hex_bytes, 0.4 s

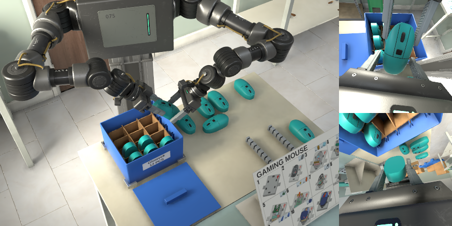R -57 1012 974, 68 72 14, -19 -1 98, 55. L -14 1048 982, -70 70 -12, -18 -1 98, 79. Base. Camera 2078, -2 73 68, 100 2 0

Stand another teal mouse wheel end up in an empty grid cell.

7E47F46B280780F7D19657F180D73B800800800494800800800
